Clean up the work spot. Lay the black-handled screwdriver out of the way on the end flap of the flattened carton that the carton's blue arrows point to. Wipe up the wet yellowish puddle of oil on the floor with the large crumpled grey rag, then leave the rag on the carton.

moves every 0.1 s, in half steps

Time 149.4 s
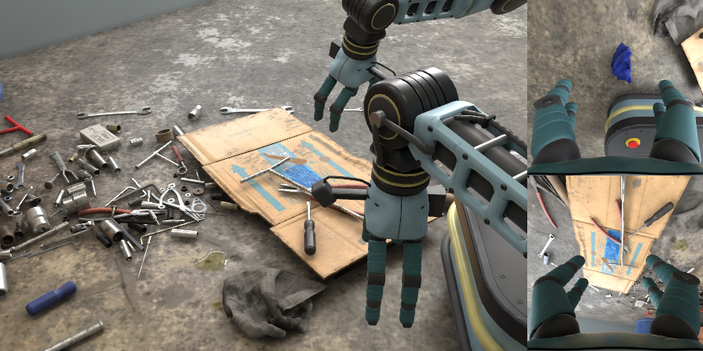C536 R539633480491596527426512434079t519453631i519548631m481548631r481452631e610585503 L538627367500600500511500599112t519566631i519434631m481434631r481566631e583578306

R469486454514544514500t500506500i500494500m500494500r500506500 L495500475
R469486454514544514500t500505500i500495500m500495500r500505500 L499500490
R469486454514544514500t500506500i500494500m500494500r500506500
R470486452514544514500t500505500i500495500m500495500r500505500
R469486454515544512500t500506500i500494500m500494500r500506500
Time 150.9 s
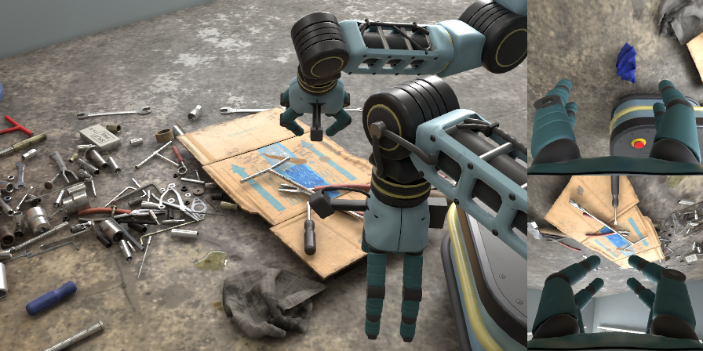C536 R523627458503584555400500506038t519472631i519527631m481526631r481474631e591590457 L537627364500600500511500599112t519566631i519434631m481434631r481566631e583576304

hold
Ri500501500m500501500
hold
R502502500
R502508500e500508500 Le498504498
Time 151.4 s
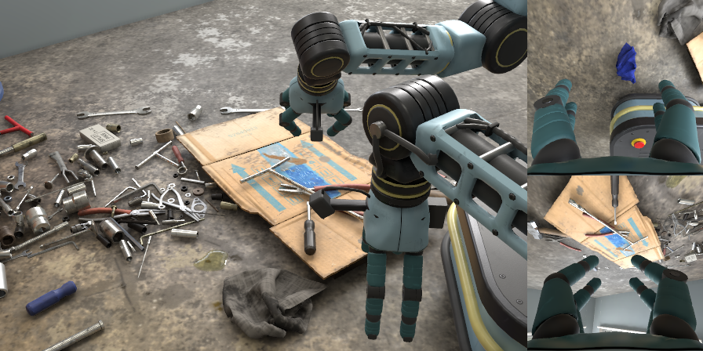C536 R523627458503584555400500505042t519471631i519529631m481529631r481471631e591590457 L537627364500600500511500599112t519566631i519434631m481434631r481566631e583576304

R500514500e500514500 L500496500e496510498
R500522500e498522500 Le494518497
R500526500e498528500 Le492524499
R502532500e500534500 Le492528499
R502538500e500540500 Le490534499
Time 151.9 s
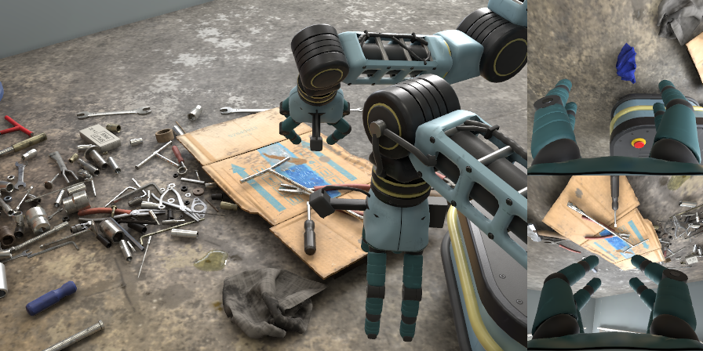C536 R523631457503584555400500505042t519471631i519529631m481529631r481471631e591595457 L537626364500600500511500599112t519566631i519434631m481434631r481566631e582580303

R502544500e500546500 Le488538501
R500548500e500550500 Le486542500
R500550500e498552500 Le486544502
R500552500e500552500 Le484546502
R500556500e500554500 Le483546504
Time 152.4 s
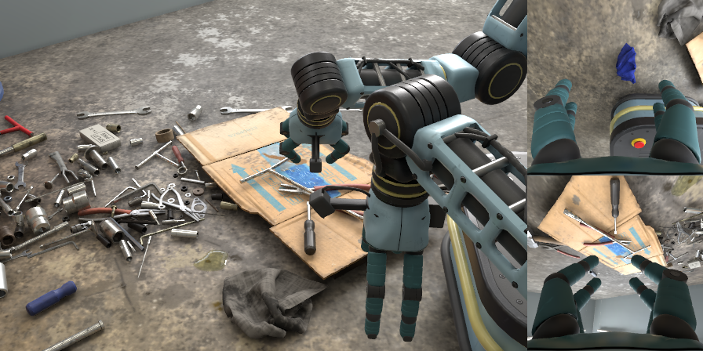C536 R523642457503584555400500505042t519471631i519529631m481529631r481471631e591605457 L537626364500600500511500599112t519566631i519434631m481434631r481566631e580588303

R500556500e500554500 Le481548506
R500556500e500554500 Le481548506
R502554500e500554500 Le481548508
R502554502e500554500 Le477540503
R502550502e500554500 Le474530499
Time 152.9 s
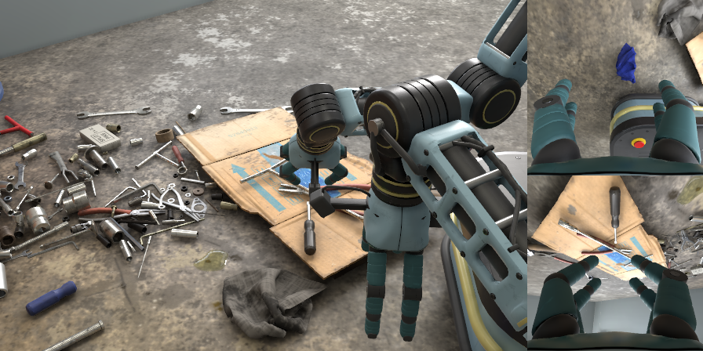C536 R523653457503584555400500505042t519471631i519529631m481529631r481471631e591616457 L537626364500600500511500599112t519566631i519434631m481434631r481566631e576598304

R500546502e500552500 Le471520492
R500542500e498548500 L502500500e471514490
R500536500e498542500 Le475510491
R500532500e500534500 Le481506492
R500526500e500526500 L500500500e487504494
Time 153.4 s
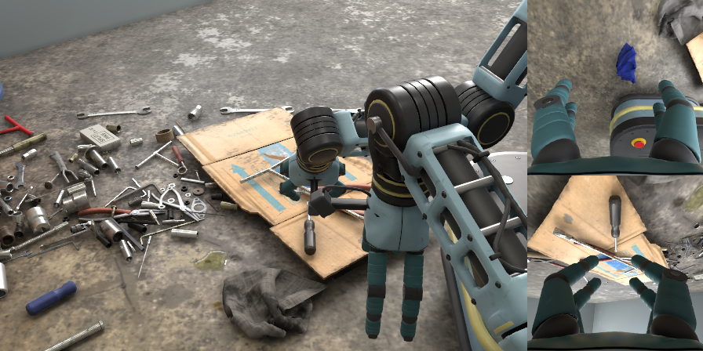C536 R523662458503584555400500505042t519471631i519529631m481529631r481471631e591626457 L537626364500600500511500599112t519566631i519434631m481434631r481566631e571601302

R500520500e500518500 Le490502497
Re500512500
hold
hold
hold
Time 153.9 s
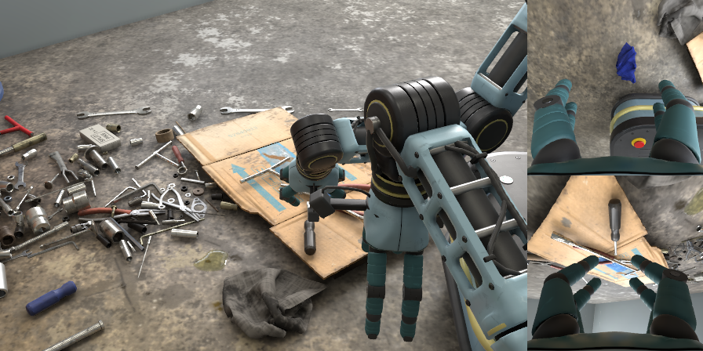C536 R523665458503584555400500505042t519471631i519529631m481529631r481471631e591628457 L537626364500600500511500599112t519566631i519434631m481434631r481566631e569601302

hold
R502508500e500508500 L500508500e500506500
R502518500e500518500 L502518500e500518500
R500526500e500526500 L502526500e500526500
R500520500e500522500 L502520500
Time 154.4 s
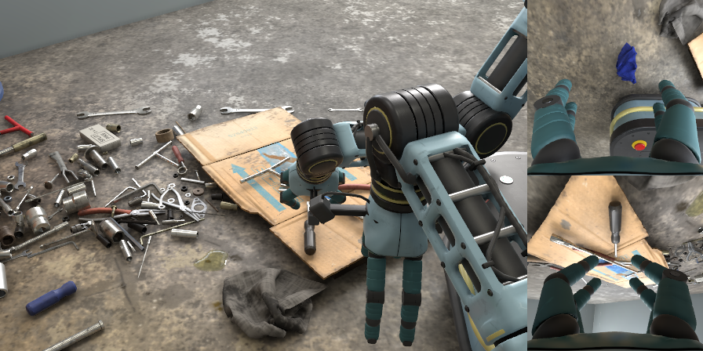C536 R524667458503584555400500505042t519471631i519529631m481529631r481471631e591631457 L537629364500600500511500599112t519566631i519434631m481434631r481566631e569604302

hold
L500502502
hold
hold
hold
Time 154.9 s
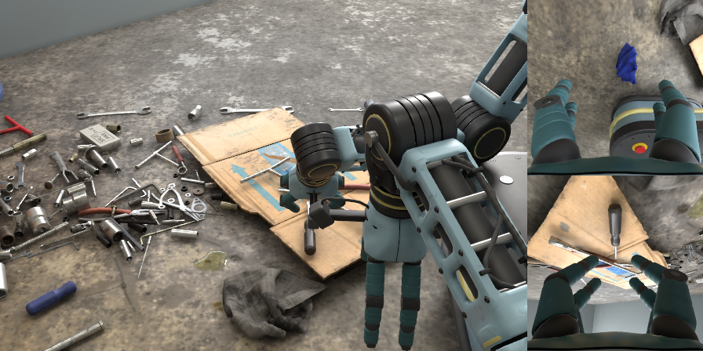C536 R523668458503584555400500505042t519471631i519529631m481529631r481471631e591632457 L537630364500600500511500599112t519566631i519434631m481434631r481566631e569605302

R500522500
R500544500e509502489
R502562500
R502564500
R500546500
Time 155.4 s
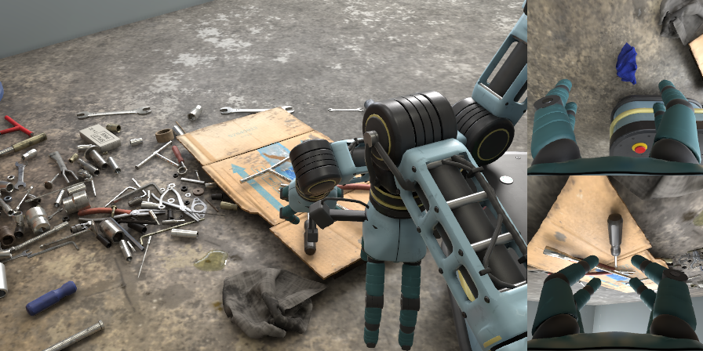C536 R524677458504583555400501506042t519471631i519529631m481529631r481471631e592632456 L537630364500600500511500599112t519566631i519434631m481434631r481566631e569605302

R500524500
hold
hold
hold
hold
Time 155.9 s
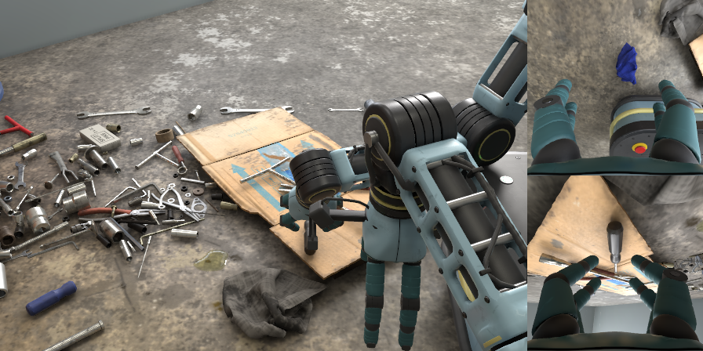C536 R523680458503584555400500506042t519471631i519529631m481529631r481471631e593632455 L537630364500600500511500599112t519566631i519434631m481434631r481566631e569605302

hold
hold
hold
hold
R498498498500500502500
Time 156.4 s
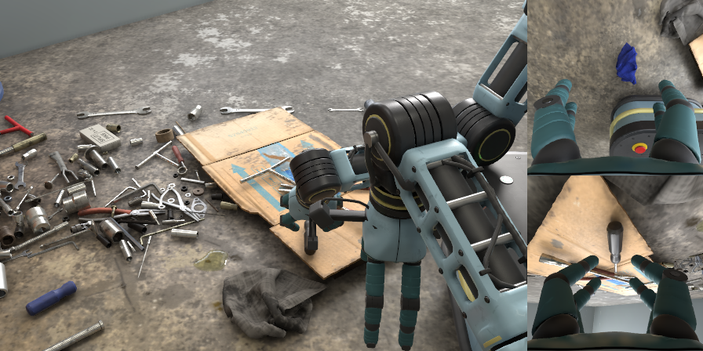C536 R523680458503584555400500505042t519471631i519529631m481529631r481471631e593632456 L537630364500600500511500599112t519566631i519434631m481434631r481566631e569605302

R487494488497498506500e491496511
R473486473495494511500e475490525
R461478459490490515500e456482547
R461480455490488515500e442472565
R476488465491490509500e434460579
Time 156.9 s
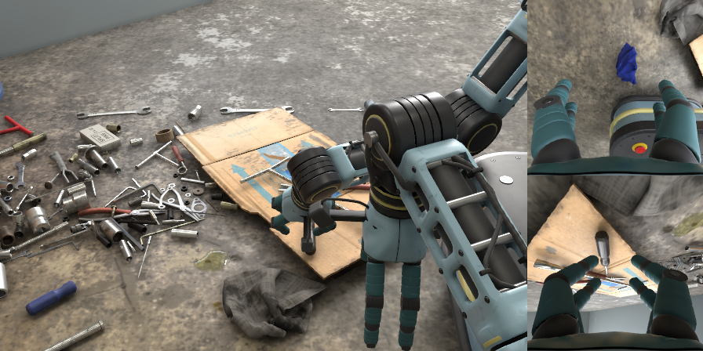C536 R518677451494586551400493501042t519471631i519529631m481529631r481471631e587630462 L537630364500600500511500599112t519566631i519434631m481434631r481566631e569605302

R501502490496496500500e435450587
R524514519501504490500e441444587
R537520545506510485500e450446580
R538518555508514483500e464454564
R529512546506512487500e477468543
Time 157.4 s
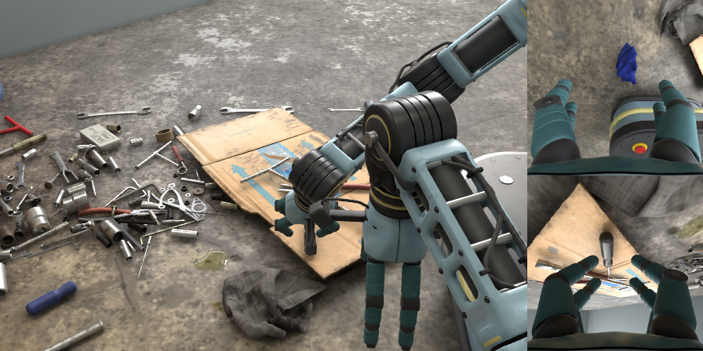C536 R520679453497585553400496501042t519471631i519529631m481529631r481471631e576620478 L537630364500600500511500599112t519566631i519434631m481434631r481566631e569605302

R517506528e487480523
hold
hold
R502498502500502500500
hold
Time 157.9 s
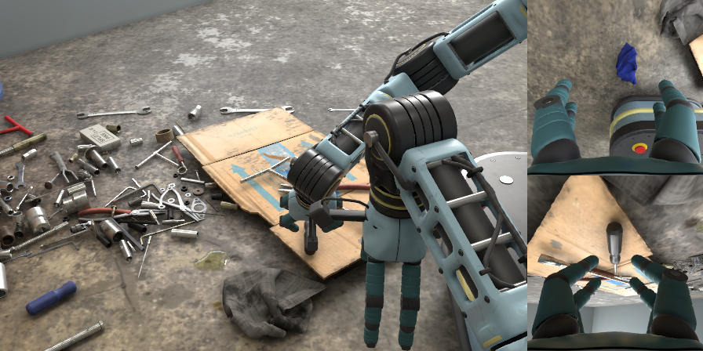C536 R523680458503584554400500505042t519471631i519529631m481529631r481471631e574618481 L537630364500600500511500599112t519566631i519434631m481434631r481566631e569605302

Rt500501500i500499500m500499500r500502500
R501508506t500502500i500496499m500496499r500505499
R500522514t500508499i500487497m500487497r500513497
R501538524t500502500i500497499m500497499r500504499
R502550532t500509498i500487497m500487497r500513497
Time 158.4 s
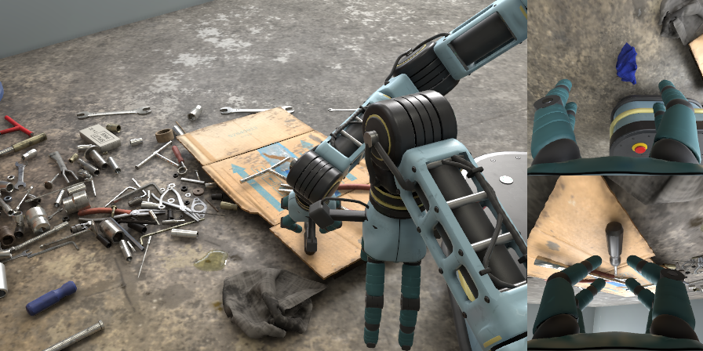C536 R523682459503584555400500506032t519475630i519523630m481523630r481478630e575618481 L537630364500600500511500599112t519566631i519434631m481434631r481566631e569605302

R504550533t500500501i500503502m500503502r500497502
R503538527
R500522516i500506502m500506502r500493502
hold
R501506504t500507500i500493500m500493500r500505500
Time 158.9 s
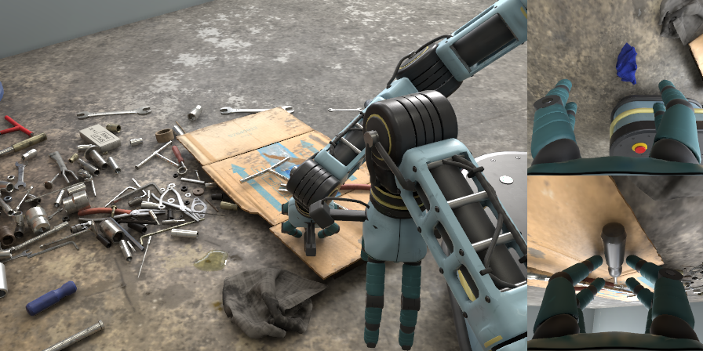C536 R524690464503584554400500506030t519476631i519522631m481524631r481476631e576619482 L537630364500600500511500599112t519566631i519434631m481434631r481566631e569605302

Ri500495500m500493500 L500500500
Rt500510497i500486496m500485495r500516495
Rt500519492i500472487m500473487r500528487
R502504500t500523489i500465481m500468482r500534481
R502492500i500469483m500476486r500525486
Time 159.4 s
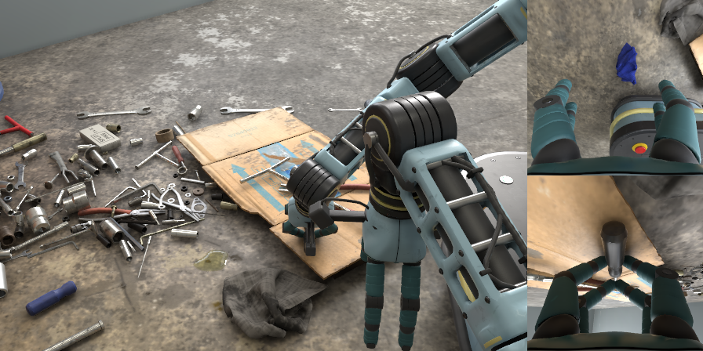C536 R523690464503584554400500506015t518484629i519516629m481506626r481495626e576619482 L537630364500600500511500599112t519566631i519434631m481434631r481566631e569605302

R502478500i500469483m500481489r500519489
R502454500
R500440500t500513495i500477490m500489495r500511494
R500442500t500511497i500481493m500493497r500507497
R500454500t500513496i500478491m500489495r500511495
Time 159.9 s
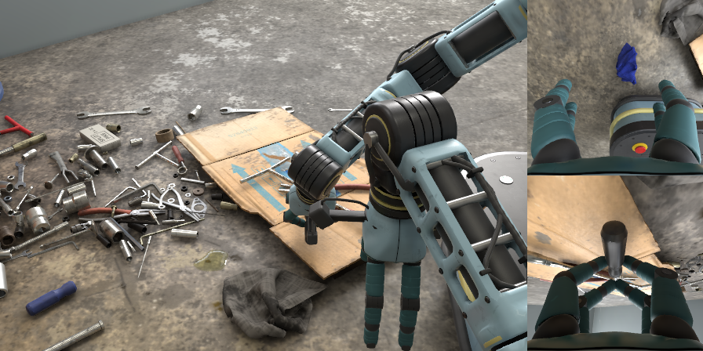C536 R524682464503584554400500505015t518484629i519516630m481506626r481495626e576618486 L537630364500600500511500599112t519566631i519434631m481434631r481566631e569605302

R500472500t500516494i500474488m500486493r500514493
R500486500t501518492i500472485m500483490r500517490
Rt501520490i500469482m500480488r500520487
hold
hold
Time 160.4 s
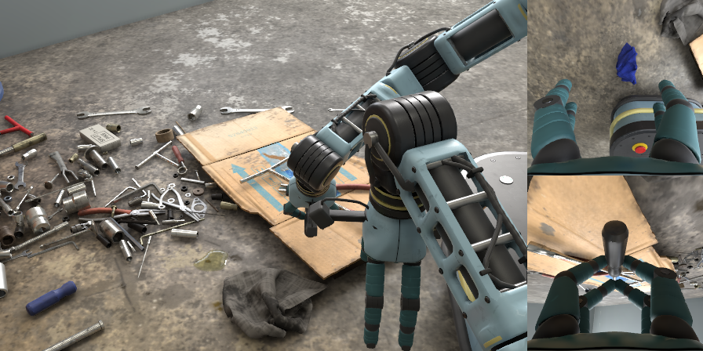C536 R524679465503584554400500506015t519484630i519515630m481505627r481495627e576617486 L537630364500600500511500599112t519566631i519434631m481434631r481566631e569605302

R498498514500496500500
R496498532500490500500
R492500564500478500500
R489500591500470500500
R486500615500462500500e535468591
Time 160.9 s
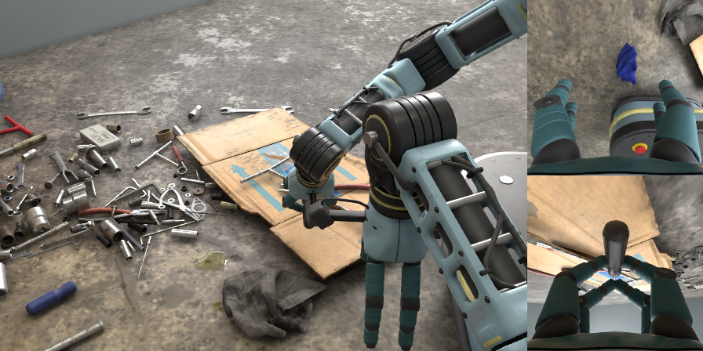C536 R522679473498584555400500496014t519485629i519515630m481505627r481495627e579616493 L537630364500600500511500599112t519566631i519434631m481434631r481566631e569605302

R484498627500458500500e542460598
R483498635500456500500e549454595
R483498637500454500500e554454587
R483498637500454500500e555452579
R483498637500454500500
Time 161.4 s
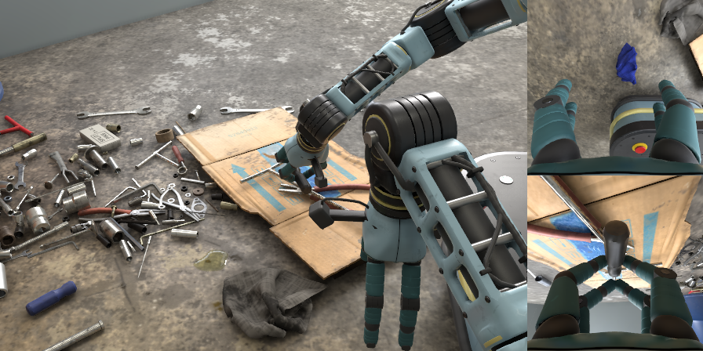C536 R518679500481584551406500465014t519485629i519515630m481505627r481495627e588607512 L537630364500600500511500599112t519566631i519434631m481434631r481566631e569605302

R483498637500454500500
R483498637500454502500
R483498637500454502500
R483498637500454502500i501468482
R483498639500454500500i501468482
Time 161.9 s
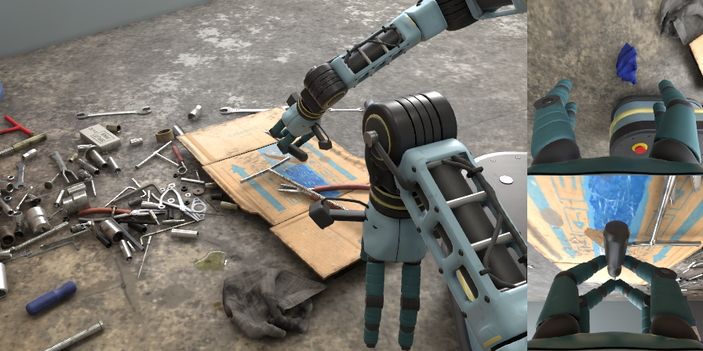C536 R514679528466584542423500436014t519485629i519515630m481505627r481495627e599598523 L537630364500600500511500599112t519566631i519434631m481434631r481566631e569605302

R483498639500454500500t499519492i501468482
R483496639500456502500i501468482
R481496637500456502500t499519491i501468481
R482496633500458502500i501468481
R482494627502460502500i502468481
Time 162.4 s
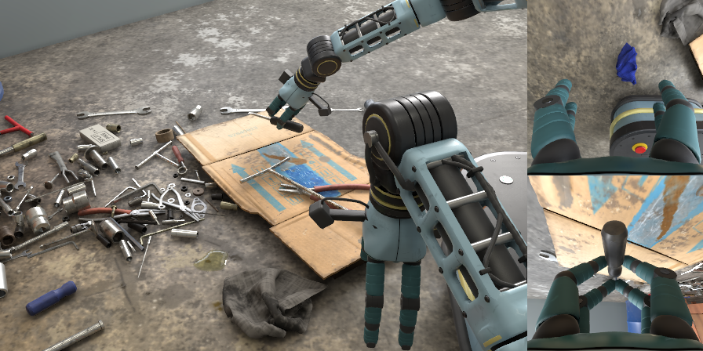C536 R510680556455585528447500415015t518484630i519515630m481505627r481495627e599595525 L537630364500600500511500599112t519566631i519434631m481434631r481566631e569605302

R486492601501468504500i502468481
R489494571501476504500i501468481
R493498539i501468481
Ri501468481
R500500504i501468481
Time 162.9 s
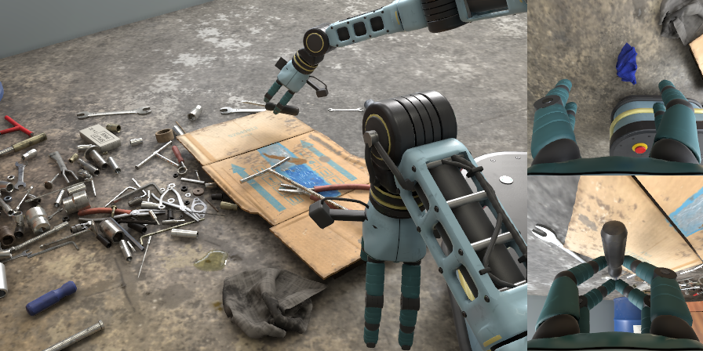C536 R508679571450584521462500408014t518484630i519515630m481505627r481495627e591599519 L537630364500600500511500599112t519566631i519434631m481434631r481566631e569605302

Ri501468481
Ri501468481
Ri501468481
Ri501468481
Ri501468481
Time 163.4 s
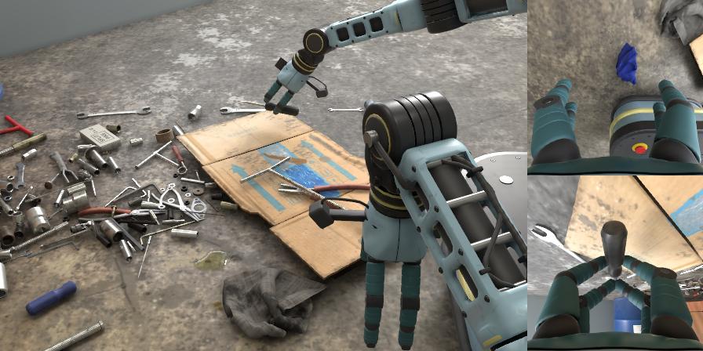C536 R508679571450584521462500408014t518484630i519515630m481505627r481495627e591599519 L537630364500600500511500599112t519566631i519434631m481434631r481566631e569605302

R500496498i501468481
Ri501468481
Ri501468481
Ri501468481
Ri501468481
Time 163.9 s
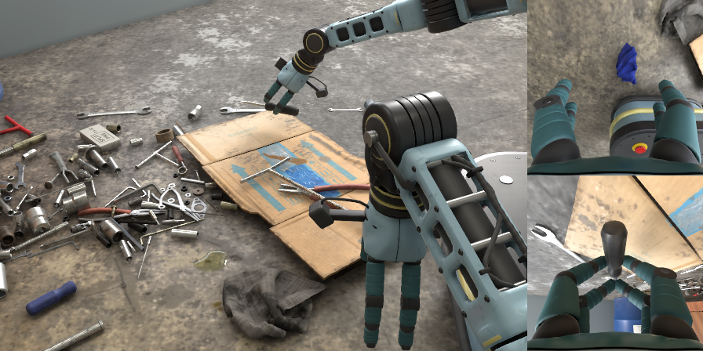C536 R508679571450584521462500408014t518484630i519515630m481505627r481495627e591599519 L537630364500600500511500599112t519566631i519434631m481434631r481566631e569605302

Ri501468481
Ri501468481
R500498498
R500506498e498506500 L500498500e494498497
R500516498e498516500 Le489500495
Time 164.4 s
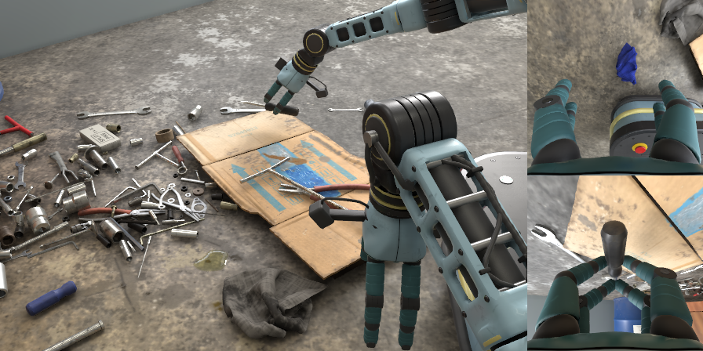C536 R508680571450584521462500408014t518484630i519515630m481505627r481495627e591600519 L537630364500600500511500599112t519566631i519434631m481434631r481566631e569605302

R500528500e498528500 Le485502494
R502536500e500538500 L502498498e481504494
R502538500e500542500 Le481506494
R500538500e500542500 Le483506494
R500532500e500538500 L500500500e484506496
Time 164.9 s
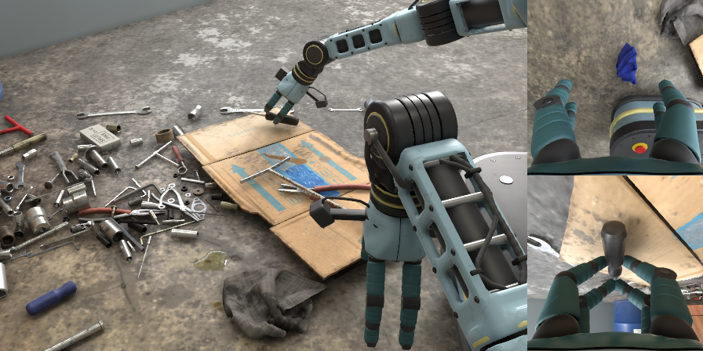C536 R508686571450584521462500408014t518484630i519515630m481505627r481495627e591607519 L537630364500600500511500599112t519566631i519434631m481434631r481566631e566606300

R500524500e498528500 L500502500e488504497
Re498516500 Le494502499
hold
hold
hold
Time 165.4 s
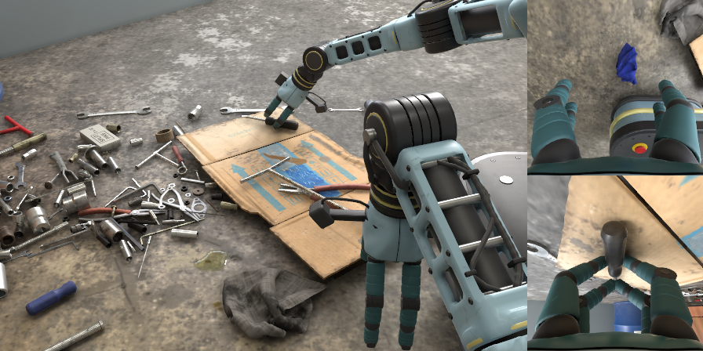C536 R508690571450584521462500408014t518484630i519515630m481505627r481495627e591610519 L537630364500600500511500599112t519566631i519434631m481434631r481566631e564606300

Rt500511496i501481491m500489494r500511494
Rt500501500i500498500m500499500r500501500
Rt500498500i500502500m500502500r500498500
R500504498t500496500i500504500m500504500r500496500
Rt500496500i500505500m500504500r500496500
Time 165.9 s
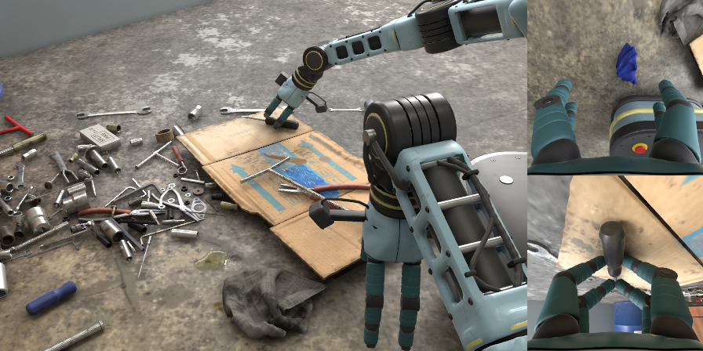C536 R508690571450584521462500408019t518481630i519516630m481508627r481493627e591610519 L537630364500600500511500599112t519566631i519434631m481434631r481566631e564606300

Rt500497500
Ri500505501
Ri500506501
Rt500498500i500506501
Rt500497500i500507501
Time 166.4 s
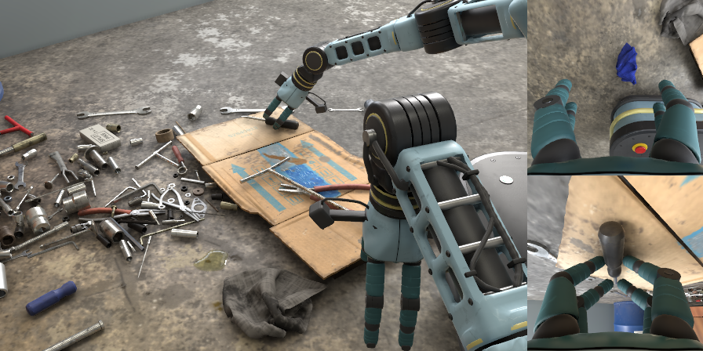C536 R508690571450584521462500408022t518480630i519518629m481511627r481490627e591610519 L537630364500600500511500599112t519566631i519434631m481434631r481566631e564606300

R500498498t500491501i500512502m500511502r500489502
R500488498t501489501i500514502m500513503r500486503
R501470492t501486501i500518502m500517503r500483503
R499448478498504498500t501496501i500511501m500512502r500488502
R500434454496508498500i500503500m500509501r500491501
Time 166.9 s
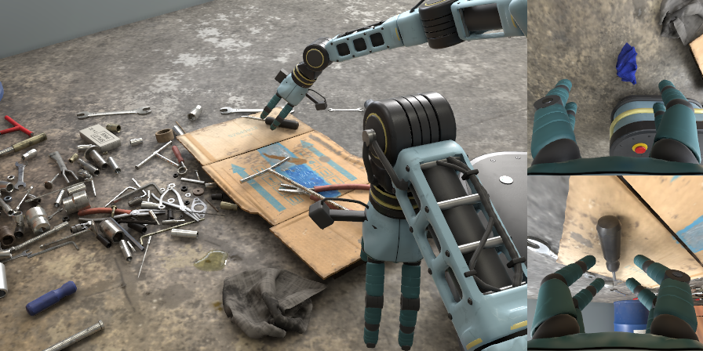C536 R508686570450584521461500408052t519466631i519534631m481525630r481475630e594607522 L537630364500600500511500599112t519566631i519434631m481434631r481566631e564606300

R497432423493516495500i500497500m500506501
R499442397489520493500t500501500i500497500r500496501
R497456379487526490500m500503500r500497500
R496472369485528490500t500499500
R495484362485530490500
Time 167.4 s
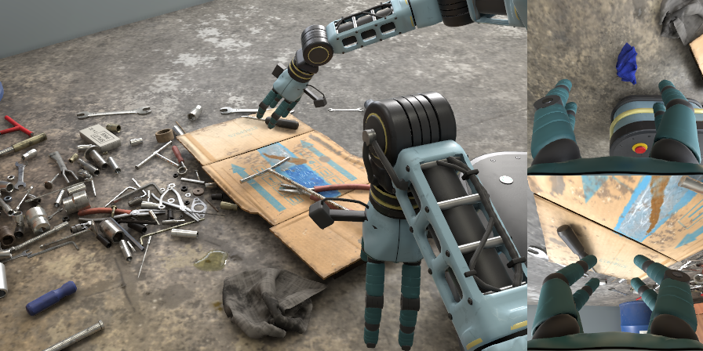C536 R507676550458588522448496415048t519468631i519533631m481532631r481469631e601599527 L537630364500600500511500599112t519566631i519434631m481434631r481566631e564606300

R493492358485530488500i500501500m500501500r500498500
R493494358485532488500m500501500r500499500
R494496356485532488500t500499500m500502500r500498500e452514478
R494498356483532488500r500499500e449514474
R494498356483532488500t500498500i500501500r500499500
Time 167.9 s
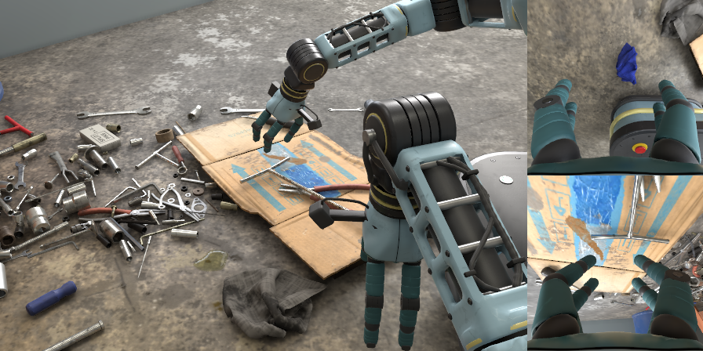C536 R506675520470593521430493429050t519467631i519533631m481533631r481467631e594601524 L537630364500600500511500599112t519566631i519434631m481434631r481566631e564606300

R493498358483530488500r500499500
R493496358485530488500i500501500m500501500
R493498358485530488500i500501500r500499500
R495498358485532488500t500499500i500502500m500502500r500498500
R495498358485532488500
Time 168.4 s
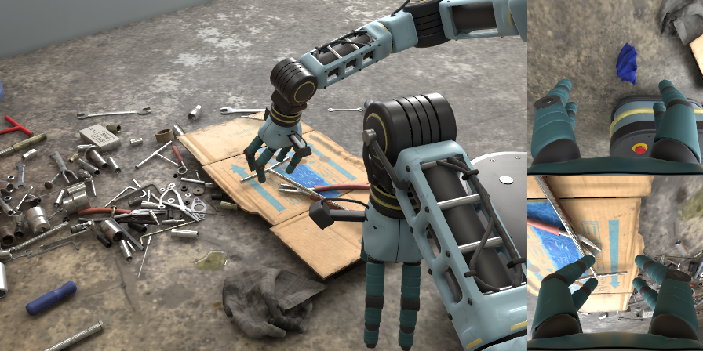C536 R505675491482597516415493448052t519466631i519534631m481534631r481466631e582606515 L537630364500600500511500599112t519566631i519434631m481434631r481566631e564606300

R495498358485532488500t500498500e440520434
R495498360485530488500e442518430
R495500360485530490500e443516424
R495500360485530490500
R495508360485528490500
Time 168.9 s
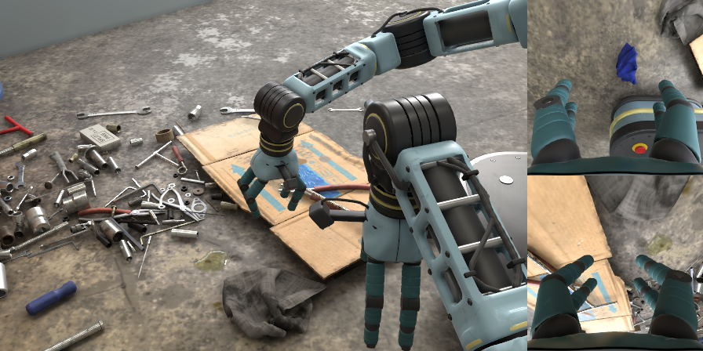C536 R504675461493599508405496469055t519464631i519535631m481535631r481465631e570610500 L537630364500600500511500599112t519566631i519434631m481434631r481566631e564606300

R496520365487524490500
R496532369489520493500
R497540377491516495500
R497540391492514497500
R498534417
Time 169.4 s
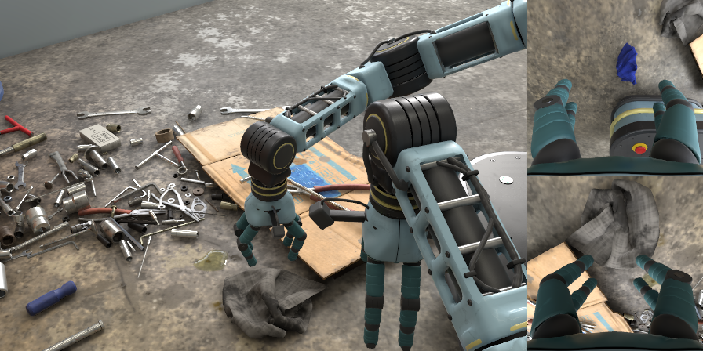C536 R504682435500600502401500484055t519464631i519535631m481535631r481465631e563615480 L537630364500600500511500599112t519566631i519434631m481434631r481566631e564606300

R499524445496506500500
R499512472
hold
R500500496500500502500
hold
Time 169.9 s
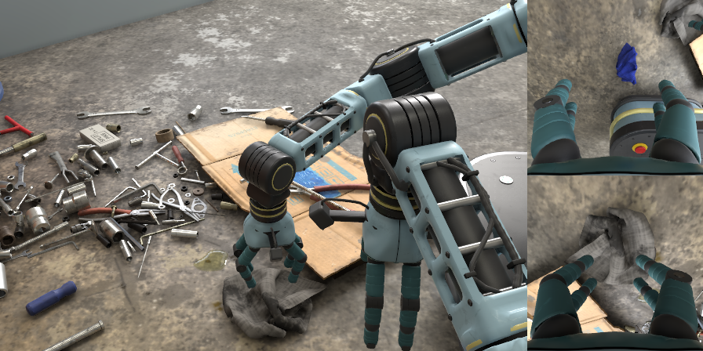C536 R504685427501600500401501487055t519464631i519535631m481535631r481465631e562616474 L537630364500600500511500599112t519566631i519434631m481434631r481566631e564606300

hold
hold
hold
R500500502
hold
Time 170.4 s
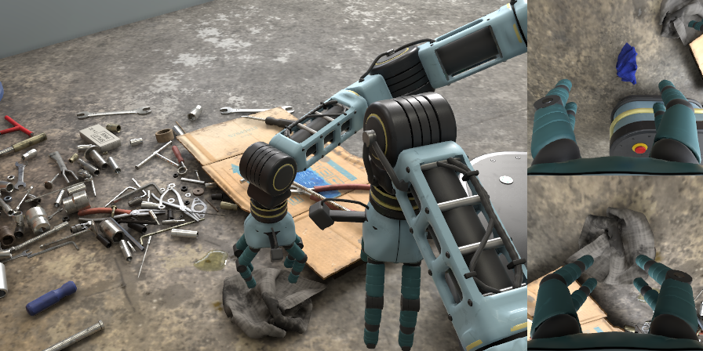C536 R504685427500600500401500486055t519464631i519535631m481535631r481465631e562616474 L537630364500600500511500599112t519566631i519434631m481434631r481566631e564606300

hold
hold
R500512502i500499500m500499500r500501500
R500528502t500504499i500493499m500493499r500507499
R500554500t500504500i500497500m500497500r500503500
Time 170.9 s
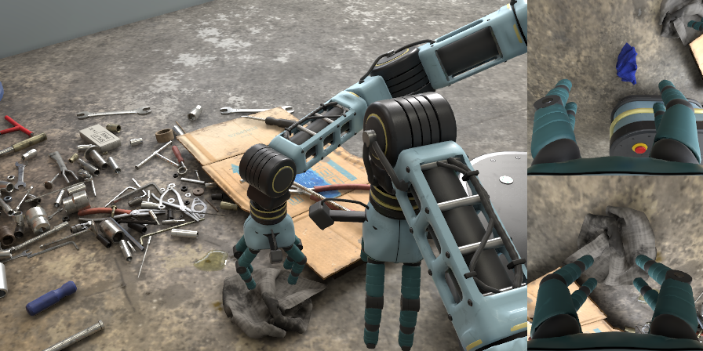C536 R503687428500600500401500486054t519464631i519534631m481534631r481466631e563617473 L537630364500600500511500599112t519566631i519434631m481434631r481566631e564606300

R500570500t500506499i500491499m500491499r500509499
R502574498t500504500i500498500m500498500r500502500
R502566500t500506499i500490498m500490499r500510499
R502550500t500501501i500501501m500501501r500499501
R500534500
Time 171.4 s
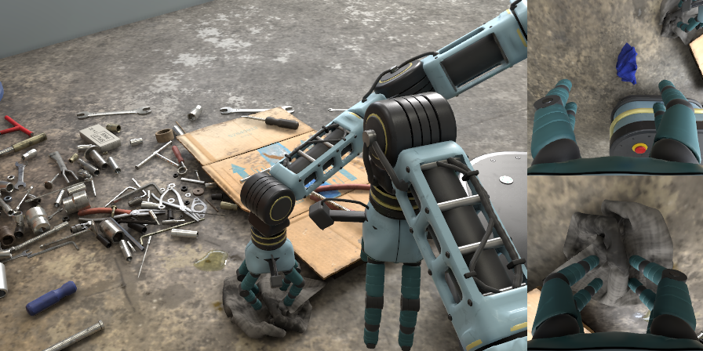C536 R504701428501600500401501487037t519472630i519526630m481526630r481474630e564620466 L537630364500600500511500599112t519566631i519434631m481434631r481566631e564606300

Ri500504501
R500508500i500503500
hold
Rt500506500i500495500m500495500r500505500
L500498500
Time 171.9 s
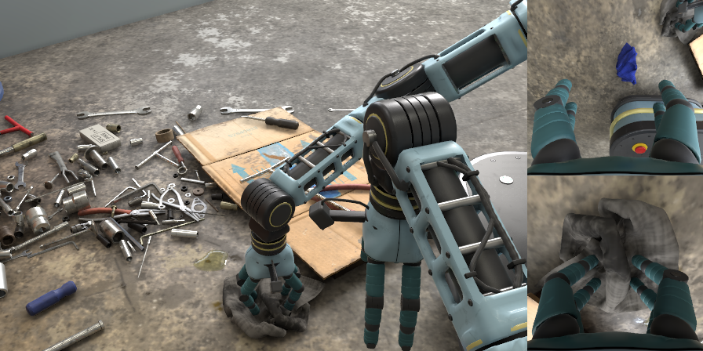C536 R503703428501600500401501486043t519471631i519529631m481529631r481471631e564620464 L537630364500600500511500599112t519566631i519434631m481434631r481566631e564606300

Rm500495500r500505500
Rt500506500i500495500m500495500r500505500
Rt500506500i500495500m500495500r500505500
Rt500501500i500495500m500495500r500505500
Ri500495500m500495500r500505500
